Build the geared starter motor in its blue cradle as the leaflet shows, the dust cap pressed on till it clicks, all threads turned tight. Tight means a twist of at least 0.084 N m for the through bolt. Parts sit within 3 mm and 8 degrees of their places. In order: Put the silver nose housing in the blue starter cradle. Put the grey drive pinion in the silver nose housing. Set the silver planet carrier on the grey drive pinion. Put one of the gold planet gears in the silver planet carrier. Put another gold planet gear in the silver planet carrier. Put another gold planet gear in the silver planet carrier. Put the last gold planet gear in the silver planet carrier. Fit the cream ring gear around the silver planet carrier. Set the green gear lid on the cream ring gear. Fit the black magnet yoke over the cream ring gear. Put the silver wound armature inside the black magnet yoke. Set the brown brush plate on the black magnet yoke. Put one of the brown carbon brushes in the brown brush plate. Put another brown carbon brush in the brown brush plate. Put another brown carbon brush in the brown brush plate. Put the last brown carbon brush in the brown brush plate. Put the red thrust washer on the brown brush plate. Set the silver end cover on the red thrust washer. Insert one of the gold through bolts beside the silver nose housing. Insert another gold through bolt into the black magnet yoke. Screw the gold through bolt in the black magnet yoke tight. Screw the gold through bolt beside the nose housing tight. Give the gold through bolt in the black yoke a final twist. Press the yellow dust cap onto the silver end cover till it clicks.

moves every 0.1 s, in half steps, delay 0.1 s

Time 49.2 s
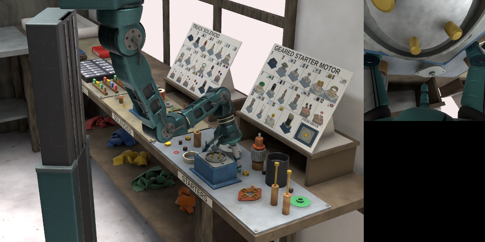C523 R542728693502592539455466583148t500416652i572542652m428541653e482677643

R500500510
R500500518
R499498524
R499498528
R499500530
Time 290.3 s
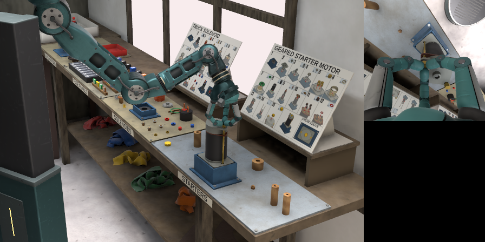C523 R535685662500600501433499575006t500490634i511506637m491505634e463649659

R500500500498522501500t500501500i495497496m502499499
R502490499498434501500i495497497
R502490499498392501500m502499499
R501494497499384498500t500498503i499500500m498501503
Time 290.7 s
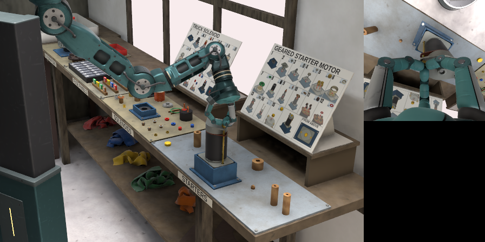C523 R535685662499600501447499585004t500490634i511506637m492504634e465648661

R501498497499382498500t500498502m497502503
R501502497499390498500
R502510499501432497500
R500518500502484499500
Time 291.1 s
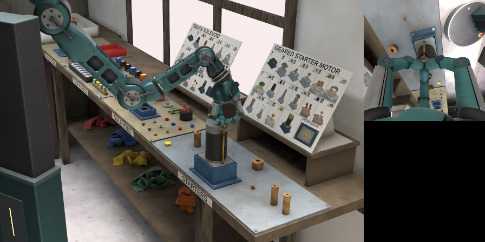C523 R535684662500600500401500515006t500489636i509505636m490506636e459654654

R498516501501546502500
R498516501499594503500
R499514503499616503500i502501502
R501514502499620503500i503502503m499501503
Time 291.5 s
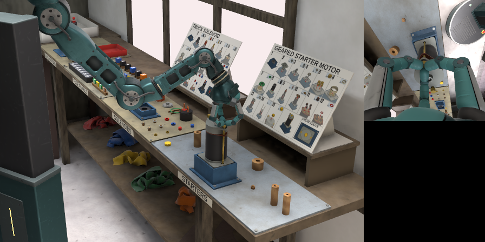C523 R535685661501600501408500538005t500488636i508505635m491505634e460653656

R501514502499622503500
R502510499498606501500t500500501m498501504
R502500499498522501500i504502504m497502504
R500490500498434501500i504502505m497502505
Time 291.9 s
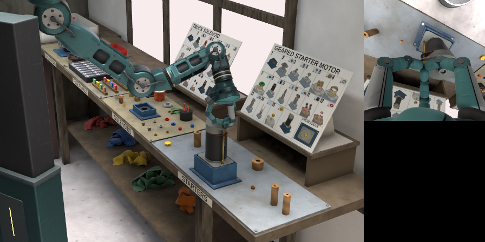C523 R535685662501600501468499595005t500488636i509505634m491505634e468644662

R498492501498392501500
R496498497497384499500i501501501m499501501
R496502497499382498500i500500499m501500498
R499502498500390500500i499499499
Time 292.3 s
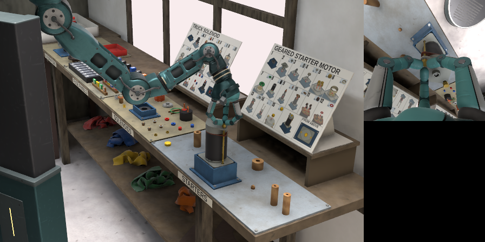C523 R536684662499600500416499554009t500488637i512507639m489507639e461652658

R502510499499432498500i498499498
R502518499501484497500
R498518501501546502500
R496516502500594504500
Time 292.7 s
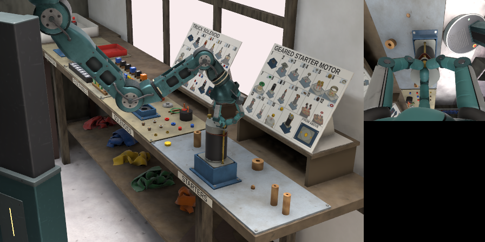C523 R536685661501600500400501506006t500490635i511506637m490506635e458655654

R498514501499616503500t500498502
R500514500499620503500
R501514502499622503500t500497503m498501503
R500510500498606501500
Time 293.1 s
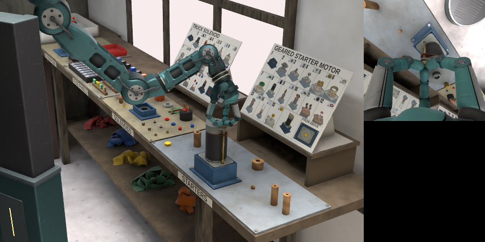C523 R535685662500600501433500574005t500490634i511506636m491505634e463650659

R502500499498522501500t500496504m497502504
R502492499498434501500
R500492500498392501500t500496504
R499498498498384501500t500498502i498499499m498501502
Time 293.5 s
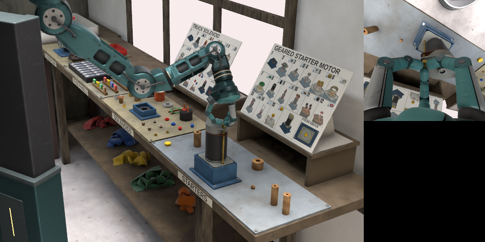C523 R536685662500600501447499585009t500488637i512507637m490506637e465647661

R498500496500382500500t500501499m500500499
R499502498499390498500t500502498m501499498
R500510500501432497500t500502498
R500518500502484499500
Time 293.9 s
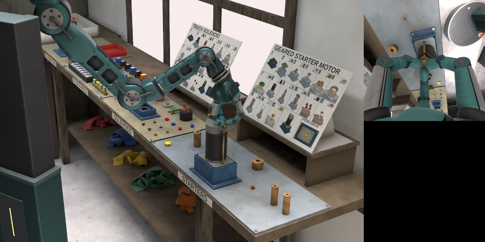C523 R535684662500600500401500515009t500487637i510506636m489506637e459654654

R498516501501546502500
R498514501499596503500i501501502
R500514500499616503500m499501503
R501512502499620503500i503502503
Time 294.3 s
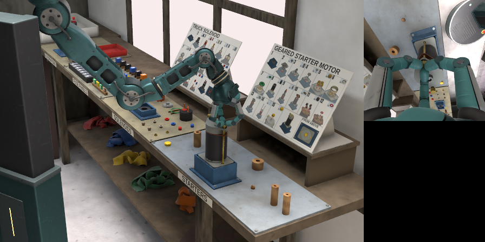C523 R535685661500600501408500539005t500488637i508505634m491505634e460653656

R501512502498622501500t500501500i503502504
R502510499498606501500i504502504m498501504
R502500499498522501500
R500492500498434501500i504502505m497502505
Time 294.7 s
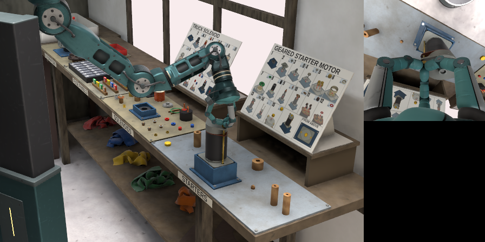C523 R535685662501600501468499595005t500488637i509505634m491505635e468644662

R497494499498392501500
R496498497498384501500
R496500497499382498500m500500499
R499500498499390498500i501500500m501499498
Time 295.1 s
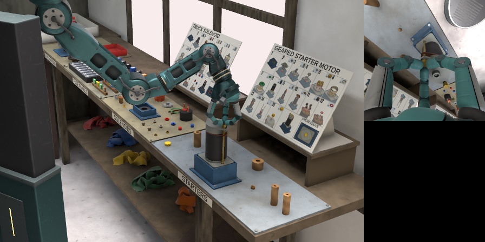C523 R535684662499600501416499554009t500489637i512507638m489507639e462652658

R502500499499432498500i499499498m501499498
R503500501500476500500i498499498
Ri498499498m500500499
hold
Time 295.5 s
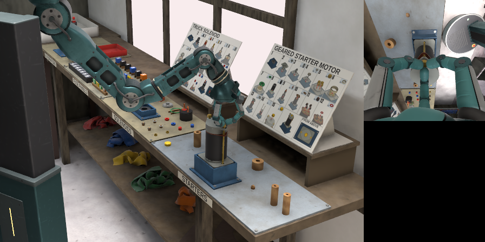C523 R536684662500600500400500504008t500489636i511507638m490506637e459655654

hold
R499500498
hold
R499502498
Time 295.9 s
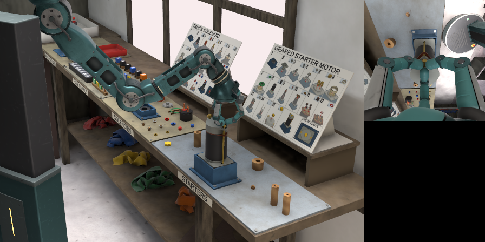C523 R535684662500600500400500504007t500489636i510506637m490506637e459654653

R499502498
hold
hold
R498510501
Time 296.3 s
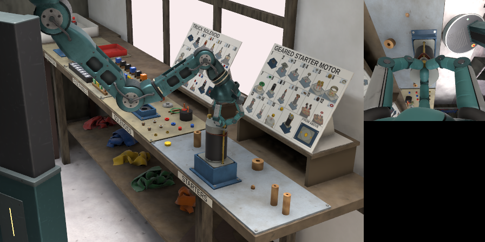C523 R535684661500600500400500505007t500489636i510506637m490506637e459655653

R500518500500508500500
R498518501500548500500t500499501
R497516499501594502500
R500514500499614503500
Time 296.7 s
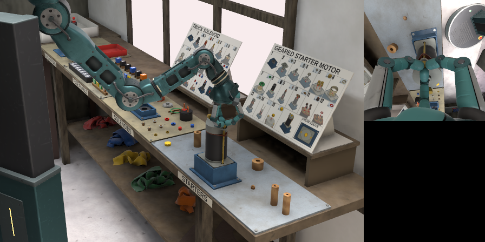C523 R535685661501600501404501529005t500490634i510506637m491505634e459655655

R500514500499620503500t500497503m499501503
R502514499499620503500t500497504
R502512499498604501500t500496504m498501504
R502502499498522501500t500496505
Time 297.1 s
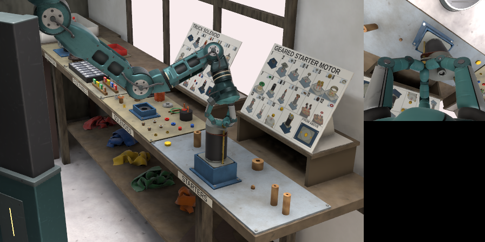C523 R535685662501600501461499592005t500490634i510506637m491505634e466647661

R502492499499432503500m497502505
R501494497499390503500t500496504
R498500496500380500500m499501501
R496502497499380498500t500501499
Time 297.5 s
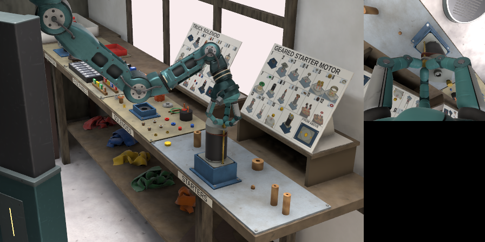C523 R536684661499600500423499563009t500486639i510506637m489506638e463650659

R497502499499390498500t500502498m500500499
R500510500501432497500t500502498
R503520501502484499500t500501498
R502518499501546502500t500501499
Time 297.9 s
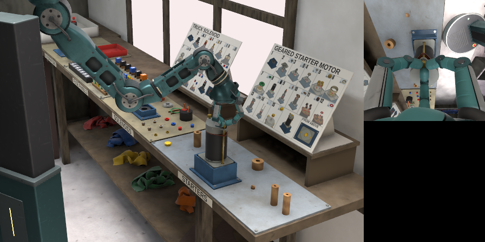C523 R535685661501600500400501505007t500488637i510506637m490506635e458655653

R499514498499596503500
R500514500499618503500
R500514500499620503500m498501504
R502512499498620501500
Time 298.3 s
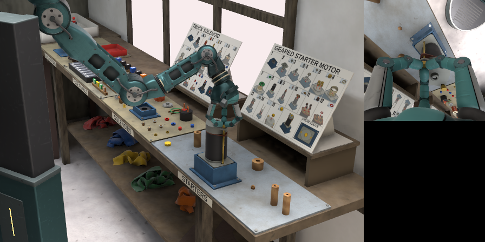C523 R535686662500600501425499567007t500488636i510506636m491505634e461652658

R501510497498606501500m497502505
R501500497498522501500m497502506
R501490497496434502500t500501500
R501492497498392501500m496502505
